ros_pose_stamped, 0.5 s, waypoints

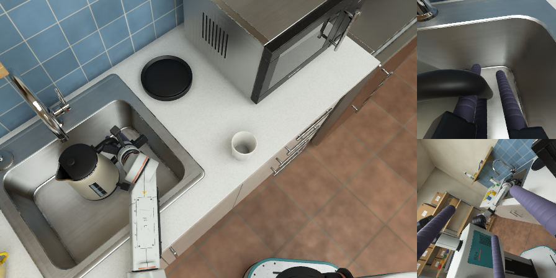R 458 -95 1316, -17 98 -7, 97 16 -16, 116. L 526 781 867, 61 55 -58, 72 -68 11, 35. Camera 72 465 1933, 41 0 -91, 7 -100 3
right_pose: {position: {x: 0.4577, y: -0.0945, z: 1.3163}, orientation: {x: -0.513, y: -0.522, z: -0.395, w: 0.554}}
right_gripper: {position: 0.1160}
left_pose: {position: {x: 0.5262, y: 0.7807, z: 0.8673}, orientation: {x: -0.804, y: -0.376, z: -0.440, w: 0.135}}
left_gripper: {position: 0.0353}

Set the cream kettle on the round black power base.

right_pose: {position: {x: 0.4567, y: -0.0973, z: 1.3166}, orientation: {x: -0.512, y: -0.522, z: -0.397, w: 0.555}}
left_pose: {position: {x: 0.5174, y: 0.6651, z: 1.0239}, orientation: {x: -0.824, y: -0.325, z: -0.443, w: 0.138}}
left_gripper: {position: 0.0259}
